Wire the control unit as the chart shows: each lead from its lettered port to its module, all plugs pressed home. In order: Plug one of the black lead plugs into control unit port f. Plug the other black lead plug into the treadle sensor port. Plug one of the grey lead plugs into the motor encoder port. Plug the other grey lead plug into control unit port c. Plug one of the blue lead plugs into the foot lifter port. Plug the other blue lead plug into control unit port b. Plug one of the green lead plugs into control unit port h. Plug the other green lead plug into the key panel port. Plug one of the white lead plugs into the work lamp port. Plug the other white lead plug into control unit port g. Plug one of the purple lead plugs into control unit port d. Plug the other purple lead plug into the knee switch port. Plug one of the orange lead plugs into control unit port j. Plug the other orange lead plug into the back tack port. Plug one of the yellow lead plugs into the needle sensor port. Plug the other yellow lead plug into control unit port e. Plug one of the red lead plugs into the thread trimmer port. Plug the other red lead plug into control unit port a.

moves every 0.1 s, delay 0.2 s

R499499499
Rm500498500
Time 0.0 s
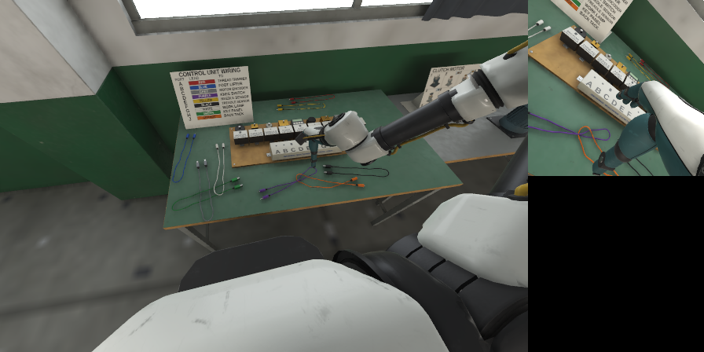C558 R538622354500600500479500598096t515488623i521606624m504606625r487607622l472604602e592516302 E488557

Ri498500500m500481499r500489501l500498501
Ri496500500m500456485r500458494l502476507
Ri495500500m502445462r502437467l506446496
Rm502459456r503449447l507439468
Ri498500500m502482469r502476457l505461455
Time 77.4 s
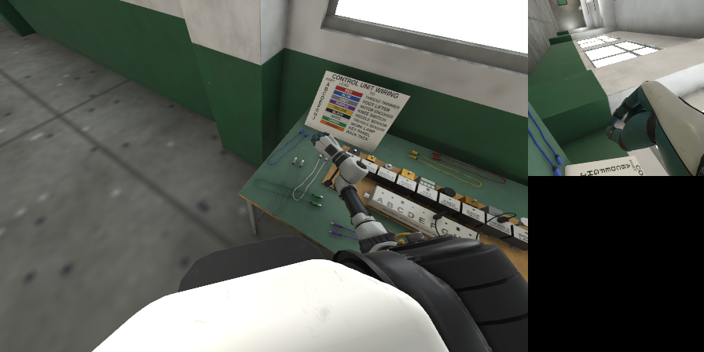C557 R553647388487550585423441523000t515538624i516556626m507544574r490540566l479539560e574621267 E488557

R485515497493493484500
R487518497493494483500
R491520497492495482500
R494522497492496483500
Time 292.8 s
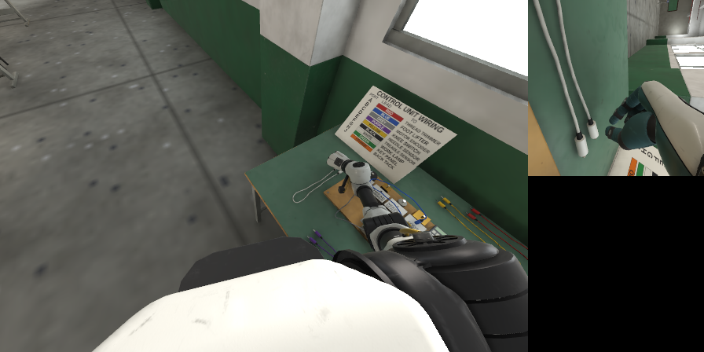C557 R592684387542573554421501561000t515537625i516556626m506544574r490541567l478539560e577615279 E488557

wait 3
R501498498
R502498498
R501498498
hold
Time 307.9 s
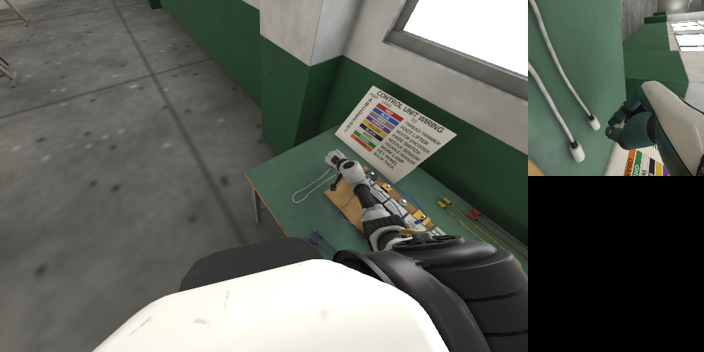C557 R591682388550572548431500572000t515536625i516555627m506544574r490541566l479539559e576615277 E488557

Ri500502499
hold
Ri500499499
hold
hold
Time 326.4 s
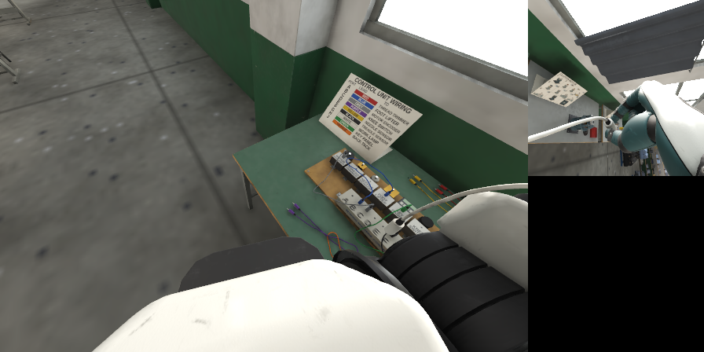C557 R642496190530578445595475517002t514534625i516557625m507545562r490543556l478542551e596496280 E488557

Rt503510497i501495498
Rt503509498m500500501
Rt502509498i501493498
Rl500499501
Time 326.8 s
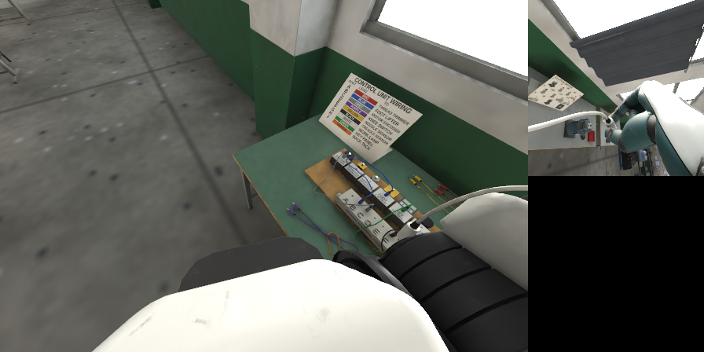C557 R642496189532578446595473517002t516535625i516559625m507545563r490543556l478542551e596496279 E488557

R498498501
R498498502
hold
hold
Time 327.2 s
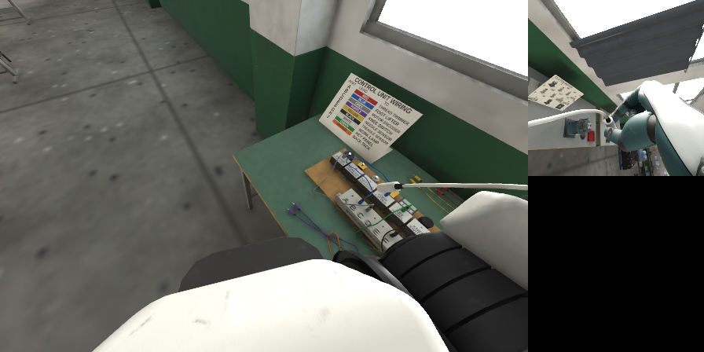C557 R642496189532578446595473517002t516535625i516559625m507545563r490543556l478541552e596496280 E488557

hold
hold
hold
Rt500508498m500499501r500500501l501500500
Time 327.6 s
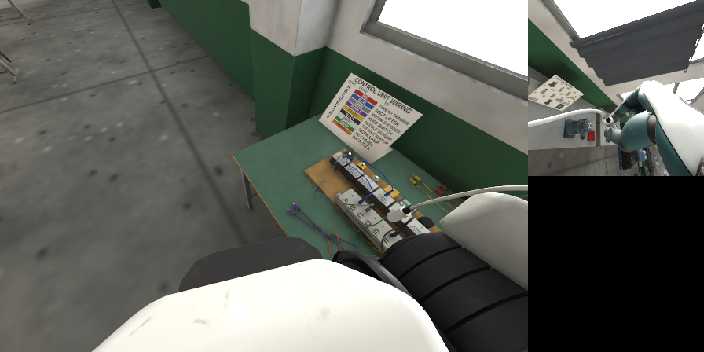C557 R642496189532578446595473517002t516535625i516559625m507545563r490543556l478541552e596496280 E488557

R498498502
R497498502
R497498502 B499500500
R497498503 B498499500
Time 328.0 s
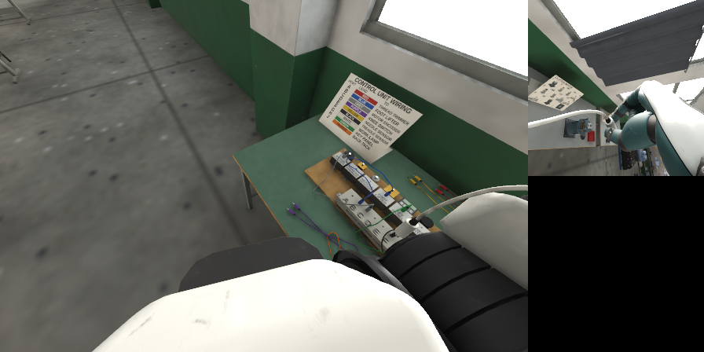C557 R642496189532578446595473517002t515535625i516559625m507544564r490543557l478541552e596496280 E488557

R497498503 B497499500
R497498503 B497499500
R497498504 B496499500
R495498506 B496499500
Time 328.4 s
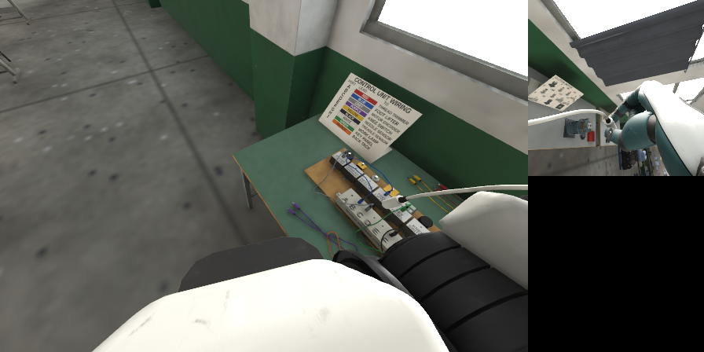C557 R642496190532578446595473517002t515535625i516559625m507544564r490543557l478541552e596497280 E488557

R495498506 B495499500
R495498507 B494499500
R495498507 B493498500
R495498507 B493498500
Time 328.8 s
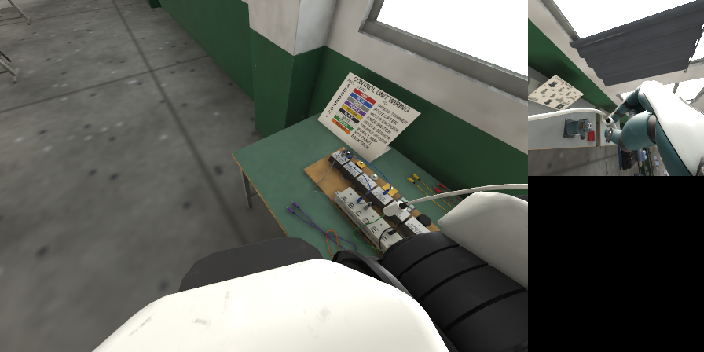C557 R641496192532578446595473517002t515535625i516559625m507544564r490543557l478541552e597498281 E488557

R495498508 B493498500
R494498509 B492498500
R493497510 B491497500
R493497510 B490497500
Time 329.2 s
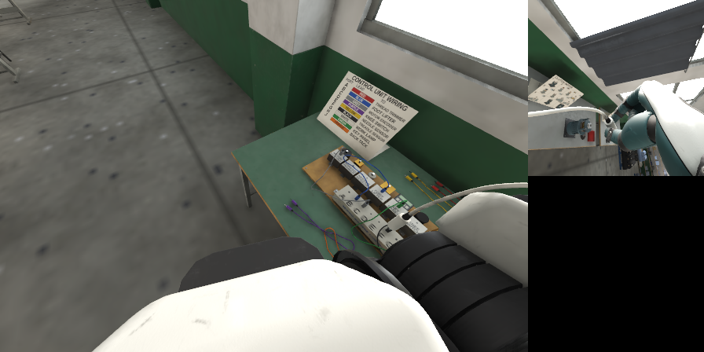C557 R640496195532578446595473517002t515535625i516559625m507544564r490543557l478541552e598501283 E488557

R493498510 B490497500
R493499511 B489497500
R492498511 B489497500
R492498513 B488497500
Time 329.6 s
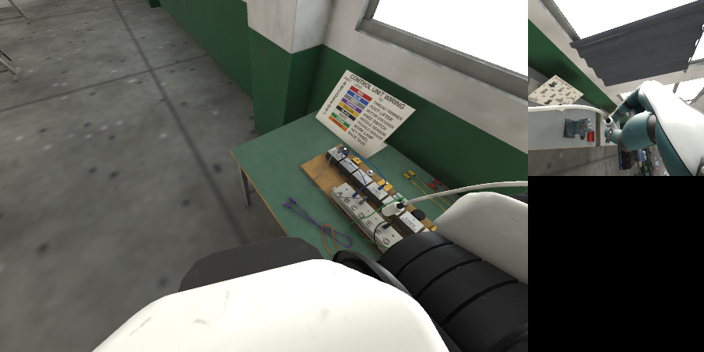C557 R638496199532578446595473517002t515535625i516559625m507544564r490543557l478541552e598503286 E488557

R491498513 B488497500
R491498513 B487497500
R492497513t500509497 B487496500
R491498514 B486496500
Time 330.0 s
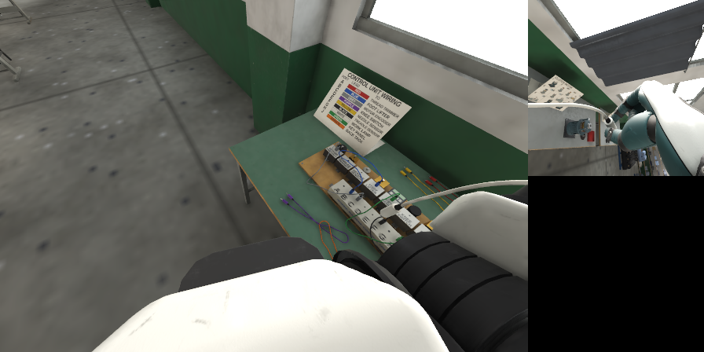C557 R635496204532578446595473517002t515535625i516559625m507544564r490543557l478541552e599507288 E488557

R492498515 B486496500
R491498515 B485496500
R490497515 B485496499
R490498515 B484496499
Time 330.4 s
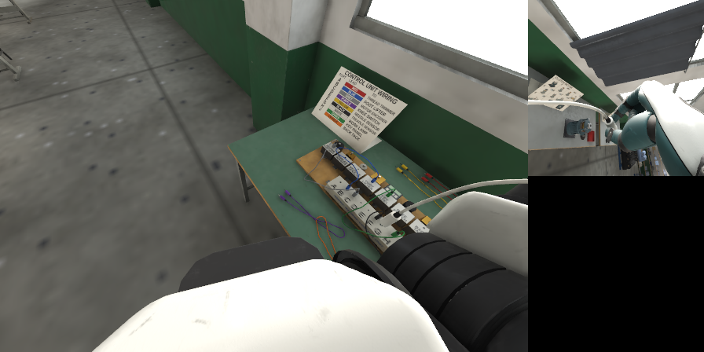C557 R632496209532578446595473517002t515535625i516559625m507544564r490543557l478541552e600510291 E488557

R490498515 B484496500
R490498516 B484495500
R490497517 B484495500
R490497518 B483495500
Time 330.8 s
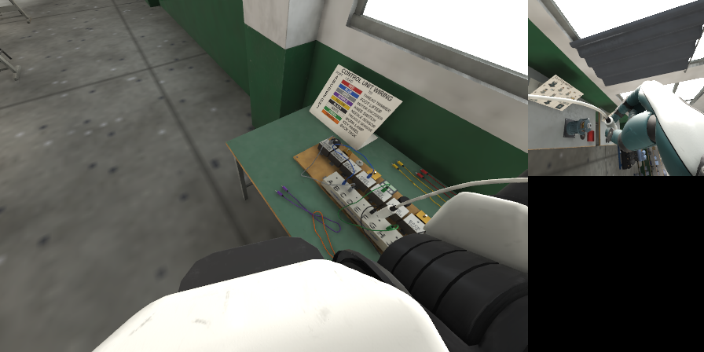C557 R629496216532578446595473517002t515535625i516559625m507544564r490543557l478541552e599514294 E488557

R489498517 B483496500
R489498516 B483496500
R488497517 B483495500
R489497518 B482495500
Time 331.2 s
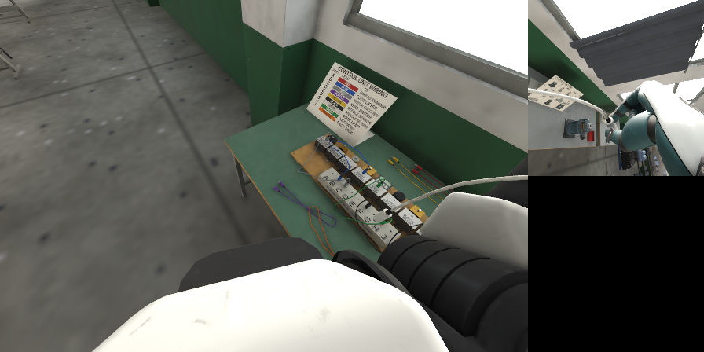C557 R626496221532578446595473517002t515535625i516559625m507544564r490543557l478541552e598517297 E488557

R490498518 B482495500
R490498517 B482495500
R488497517 B482495500
R488497518 B482495500
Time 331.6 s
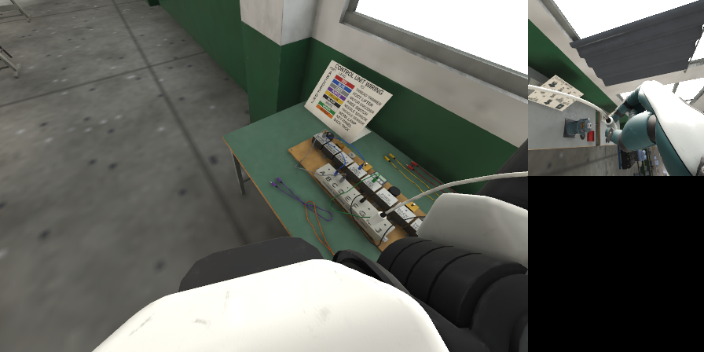C557 R623496228532578446595473517002t515535625i516559625m507544564r490543557l478541552e596519301 E488557

R488498518 B482495500
R489498518 B482495500
R489498518 B482495500
R489497518 B482495500
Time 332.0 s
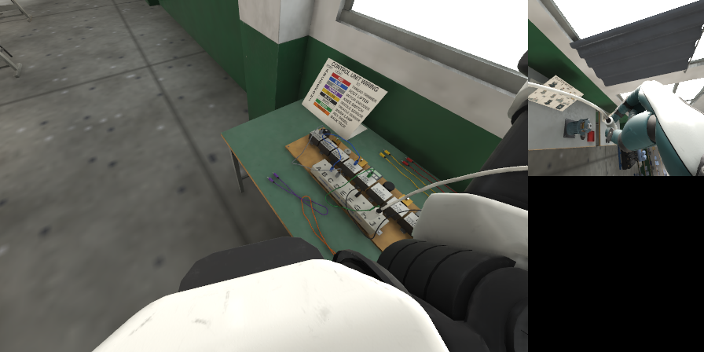C557 R619496236532578446595473517002t515535625i516559625m507544564r490543557l478541552e592521306 E488557

R489498517 B482495500
R489498518 B481495500
R489498516 B482495500
R489497516 B483495500
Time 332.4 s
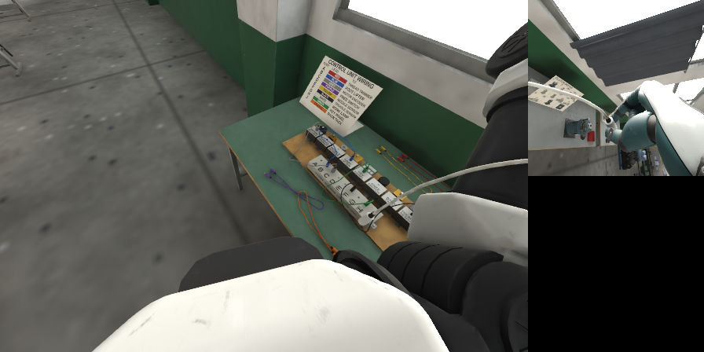C557 R615496243532578446595473517002t515535625i516559625m507544564r490543557l478541552e587523311 E488557

R489497517 B483495500
R489497518 B483496499
R489498517 B483496499
R489498515 B483495500
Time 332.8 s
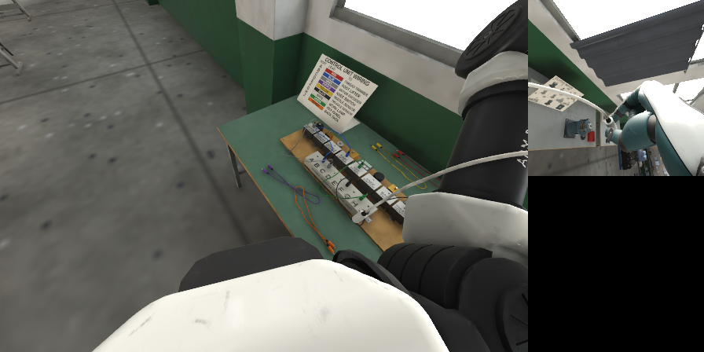C557 R612496249532578446595473517002t515535625i516559625m507544564r490543557l478541552e580525315 E488557

R490498515 B483495500
R491499515 B483496500
R491499515 B484496500
R490498515 B485496500
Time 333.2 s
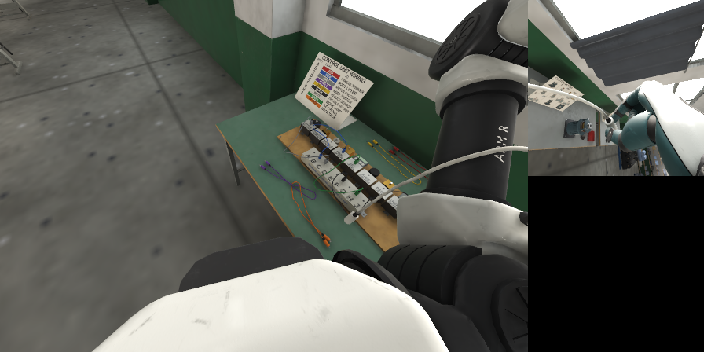C557 R609496256532578446595473517002t515535625i516559625m507544564r490543557l478541552e574527319 E488557

R490497515 B485496500
R490498515 B485496500
R491498513 B486496500
R492498512 B486496500
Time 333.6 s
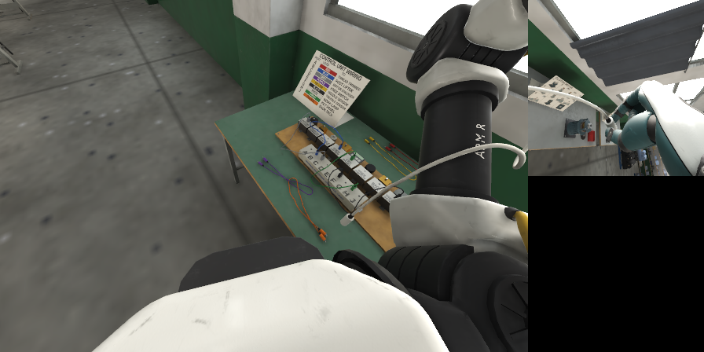C557 R606496262532578446595473517002t515535625i516559625m507544564r490543557l478541552e568529322 E488557

R492498512 B487496500
R491498512 B487496500
R492499511 B488497500
R492498511 B488497500
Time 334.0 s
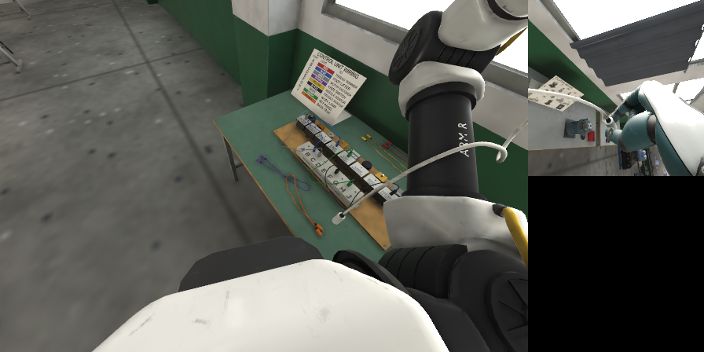C557 R603496267532578446595473517002t515535625i516559625m507544564r490543557l478541552e562531325 E488557

R492498510 B489497500
R493498510 B489497500
R494499509 B490497500
R494499508 B490497500
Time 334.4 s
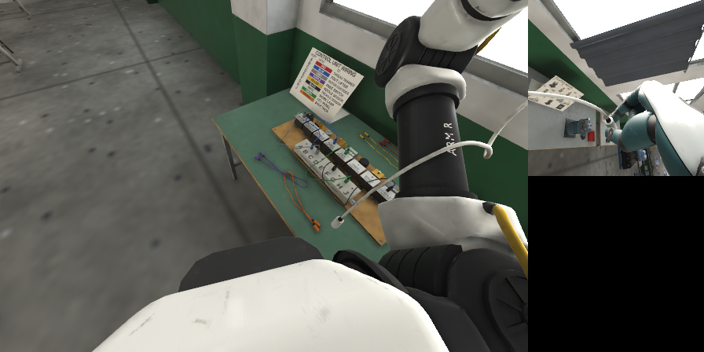C557 R601496271532578446595473517002t515535625i516559625m507544564r490543557l478541552e558533326 E488557

R494498508 B491498500
R494498508 B491498500
R493498507 B492498500
R494498506 B493498500
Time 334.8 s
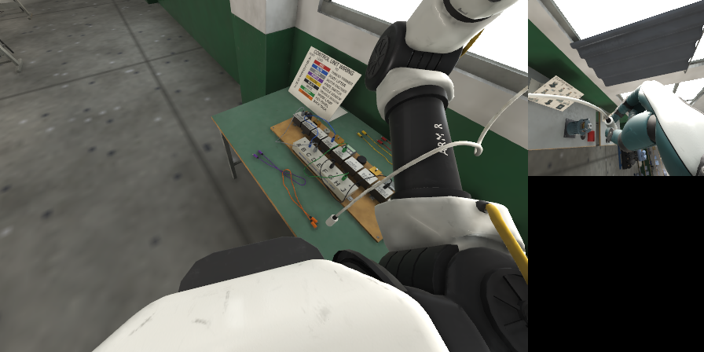C557 R599496275532578446595473517002t515535625i516559625m507544564r490543557l478541552e554534327 E488557

R496498505 B494498500
R496499505 B494498500
R496499504 B495498500
R496499503 B495499500
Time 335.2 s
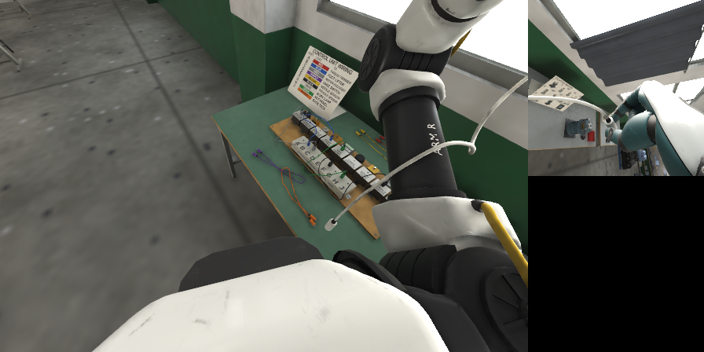C557 R598496277532578446595473517002t515535625i516559625m507544564r490543557l478541552e553535327 E488557

R496498503 B496499500
R496498502 B497499500
R497498501 B498499500
R498499501
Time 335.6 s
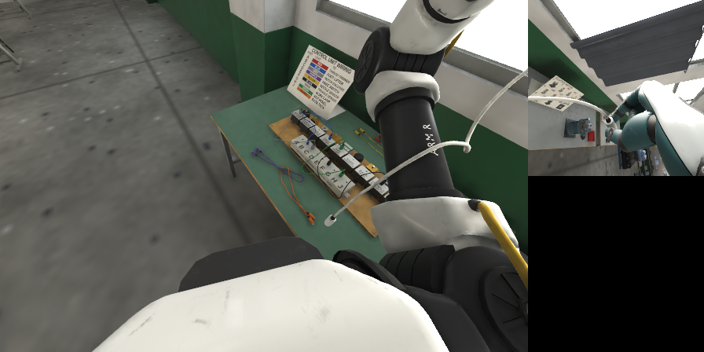C557 R597496279532578446595473517002t515535625i516559625m507544564r490543557l478541552e551535328 E488557

R498499501
R499498495
R499498493500499500500 B499500498
R498498494 B499500497
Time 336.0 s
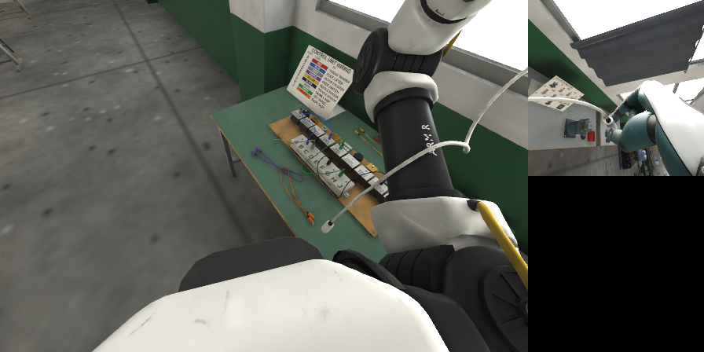C557 R597496279532578446595473517002t515535625i516559625m507544564r490543557l478541552e551535328 E488557

R497498499500499500500 B500500495
R496498502500498500500 B501500493
R494499506 B501499490
R493499508500498500500 B500499488
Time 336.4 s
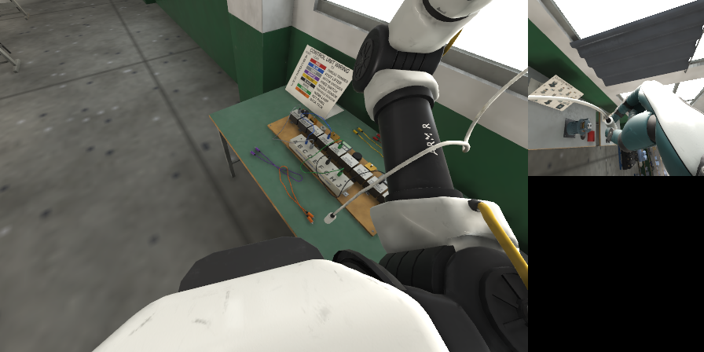C557 R597496279533578446594473518002t515535625i516559625m507544564r490543557l478541552e550535328 E488557

R493499508500497500500 B500499487
R493498507500497500500 B501499485
R492498507500497500500 B501499483
R491498510500496500500 B501499482
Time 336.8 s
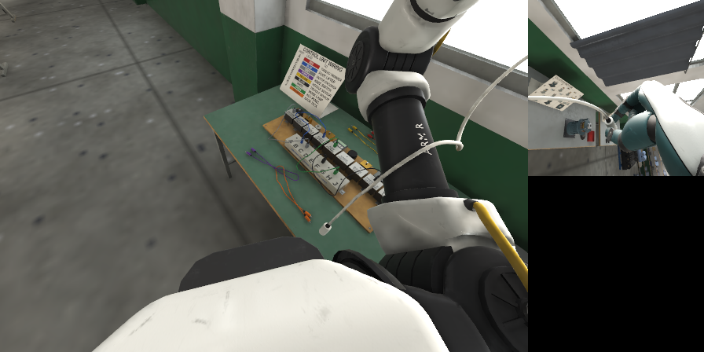C557 R594496282535578448594473522002t515535625i516559625m507544564r490543557l478541552e545535329 E488557

R490499511500496500500 B501499481
R489498511500496500500 B501498479
R489499512500496500500 B501498477
R489499512500495500500 B501498477
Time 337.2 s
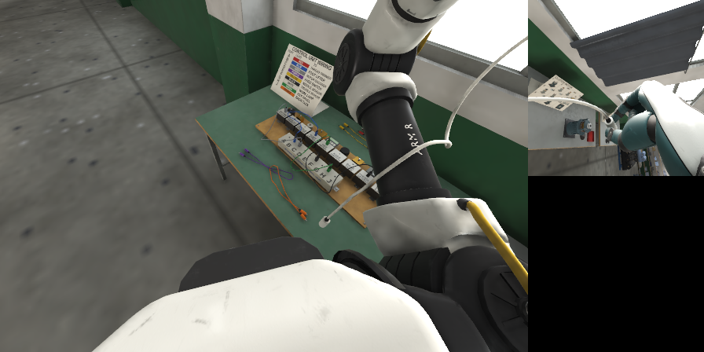C557 R591496287538578449592473528002t515535625i516559625m507544564r490543557l478541552e540536329 E488557

R488499512501495500500 B501499476
R486498512501495500500 B501499475
R486498512500495500500 B501498475
R486498512500495500500 B501498475
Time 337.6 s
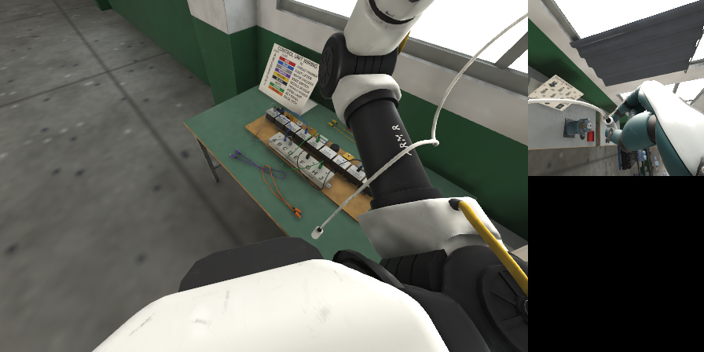C557 R587496292541578452590473533002t515535625i516559625m507544564r490543557l478541552e533537328 E488557

R487498513500495500500 B501498474
R487499512500495500500 B501499474
R486499512500495500500 B501498475
R485498511500495500500 B501498475
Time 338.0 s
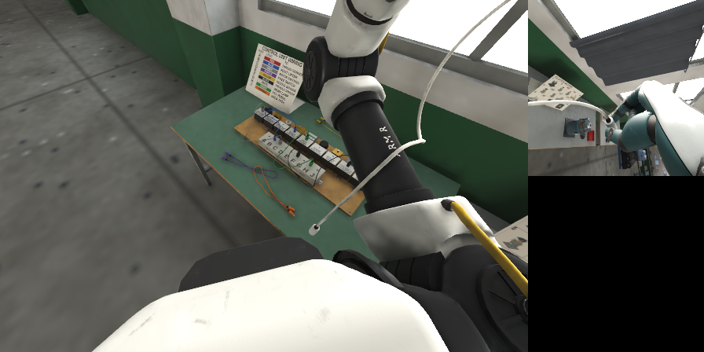C557 R583496298544578455588473539002t515535625i516559625m507544564r490543557l478541552e527538327 E488557

R485498511501495500500 B501498475
R486499510501495500500 B501499476
R486499509500495500500 B501499477
R486498508500496500500 B501499478
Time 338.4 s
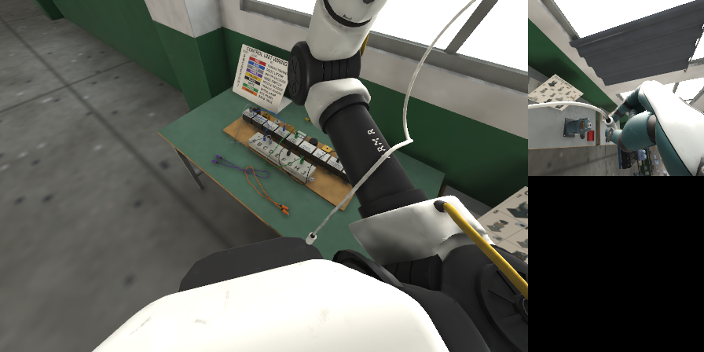C557 R577496303547578459585473545002t515535625i516559625m507544564r490543557l478541552e520538326 E488557

R487498508500496500500 B500498478
R488498507500496500500 B500498480
R490499506500496500500 B501499482
R490499505500497500500 B501499484
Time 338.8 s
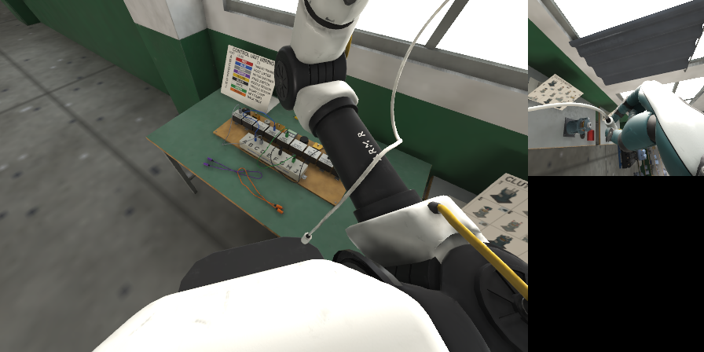C557 R572496308550578461582473551002t515535625i516559625m507544564r490543557l478541552e515539325 E488557

R489498506500497500500 B501499485
R489498505 B500499486
R492498503501498500500 B500499488
R494499501500498500500 B500499491
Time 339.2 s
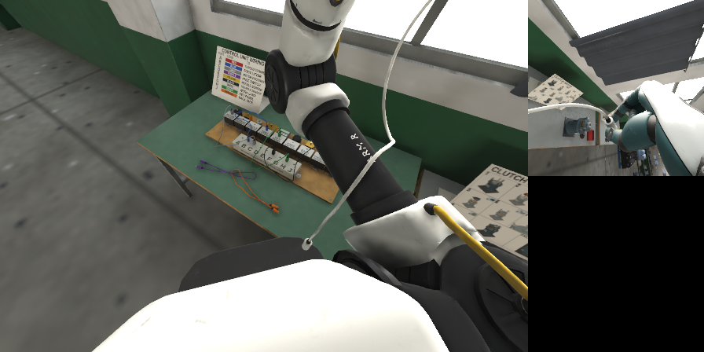C557 R569496310551578463580473554002t515535625i516559625m507544564r490543557l478541552e511539323 E488557

R496499500500498500500 B501500493
R496499501 B501500495
B500500496
hold
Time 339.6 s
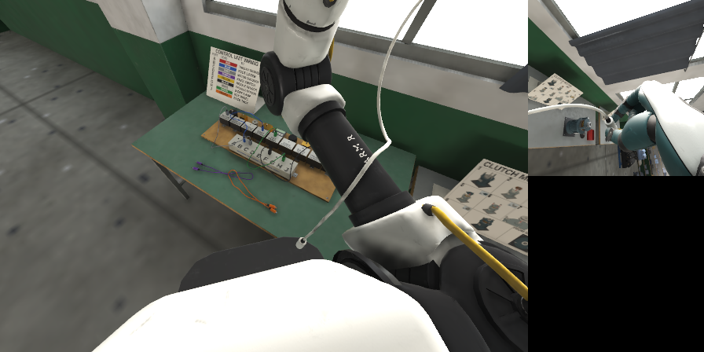C557 R568496311552578464579473555002t515535625i516559625m507544564r490543557l478541552e510540323 E488557

R499498498
hold
hold
hold
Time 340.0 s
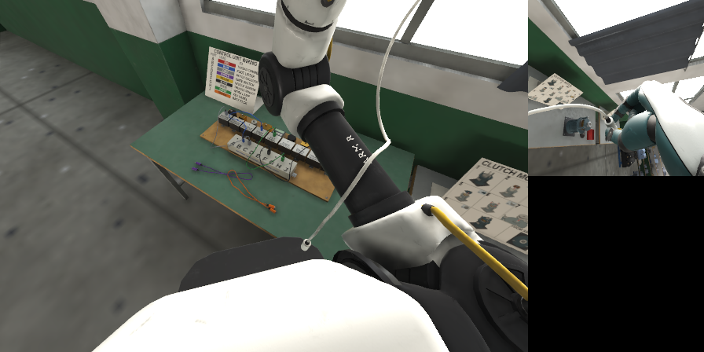C557 R567496312552578464579473555002t515535625i516559625m507544564r490543557l478541552e510540323 E488557

hold
hold
Rt502509497i501493498
hold
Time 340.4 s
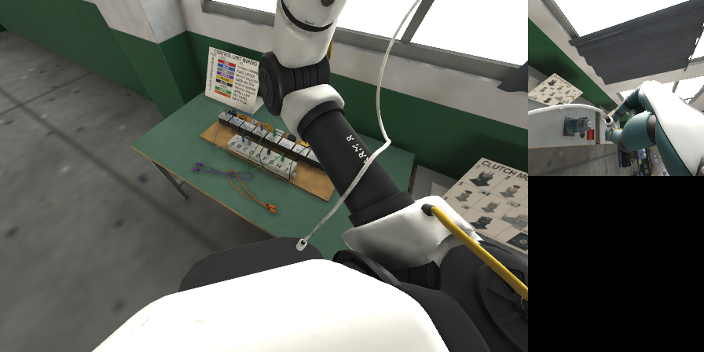C557 R567496312552578464579473555002t515535625i516559625m507544564r490543557l478541552e510540323 E488557

hold
hold
hold
hold
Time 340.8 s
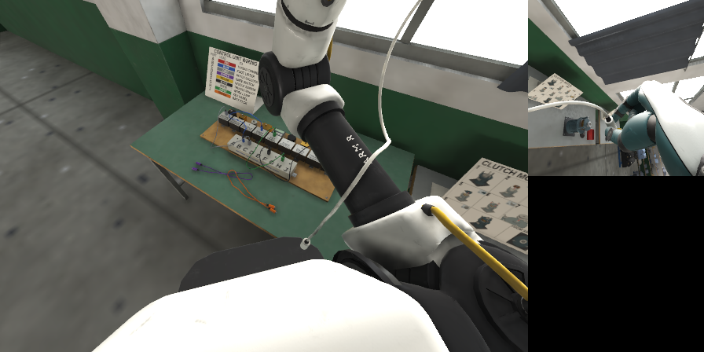C557 R567496312552578464579473555001t516536624i516560626m507544564r490543557l478541552e510540323 E488557

hold
hold
hold
hold
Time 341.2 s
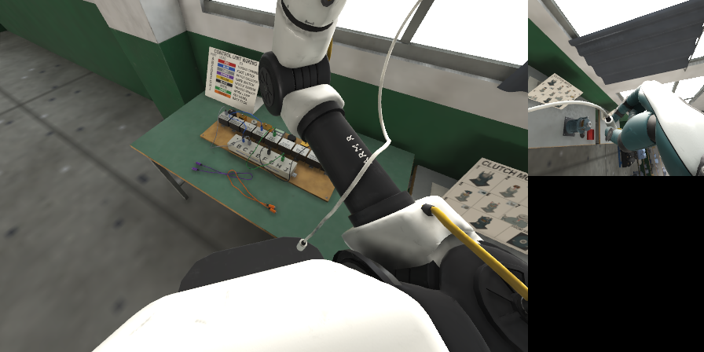C557 R567496312552578464579473555001t516536624i516560626m507544564r490543557l478541552e510540323 E488557

hold
Rt500508498i501492498
hold
hold
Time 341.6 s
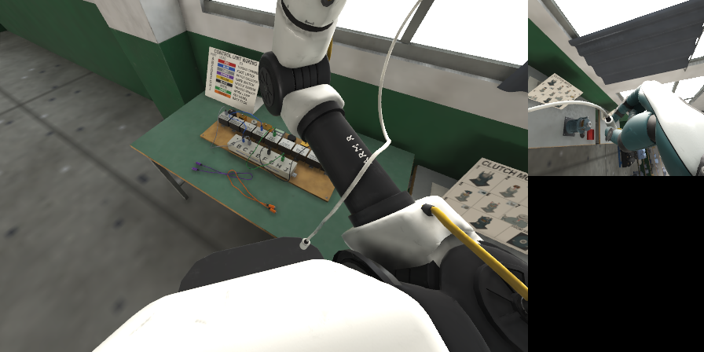C557 R567496312552578464579473555001t516536624i516560626m507544564r490543557l478541552e510540323 E488557

hold
hold
hold
hold
